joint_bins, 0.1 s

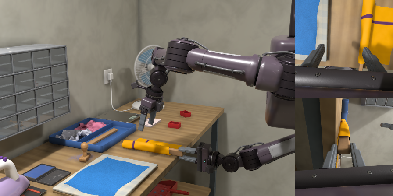R joints -31 -7 -21 98 19 23 72, 461 -100 838, 100 -7 0, 1 16 99, 27. L joints 99 2 -104 67 -74 0 -28, 592 -29 971, 26 -1 -97, -6 -100 0, 81. Torso joints 740. Base. Camera 75 1174 1405, 38 -89 -24, -92 -39 -1

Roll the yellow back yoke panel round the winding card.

127 126 130 128 125 130 141 48 128 128 128 128 128 128 128 187 128 128 128 128
